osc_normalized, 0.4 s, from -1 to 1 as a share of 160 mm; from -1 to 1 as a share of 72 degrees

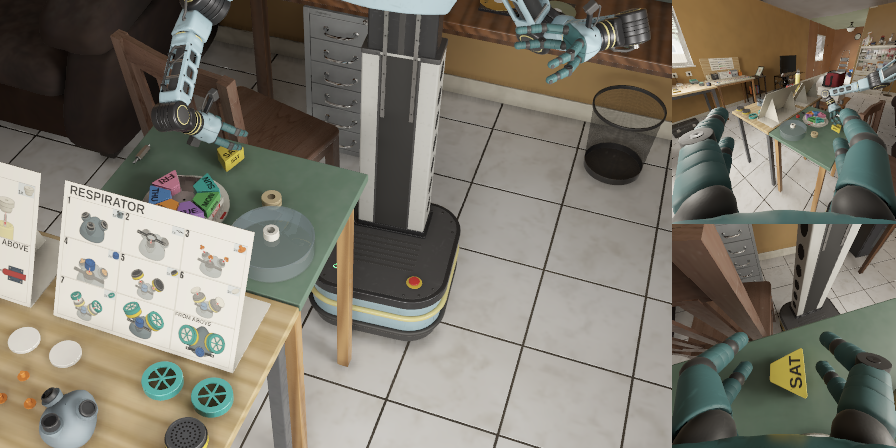R 300 -354 84, -67 28 -68, 38 92 0, 74, tips 19 -45 131, 19 45 131, -19 45 131, -19 -45 131. L 290 350 441, 58 -81 -7, -81 -58 -2, 112, tips 19 66 131, 19 -66 131, -19 -66 131, -19 66 131. Base. Camera 1819 370 1451, -67 -20 -71, -28 96 0

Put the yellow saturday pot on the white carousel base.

[0.018, 0.020, -0.136, 0.003, 0.003, 0.015, 0.09, 0.000, 0.076, 0.000, 0.000, -0.078, 0.000, 0.000, -0.070, 0.000, 0.000, 0.079, 0.000, 0.000, 0.000, 0.000, 0.000, 0.000, 0.000, -1.00, 0.000, 0.000, 0.000, 0.000, 0.000, 0.000, 0.000, 0.000, 0.000, 0.000, 0.000, 0.000, 0.000, 0.000, 0.000]
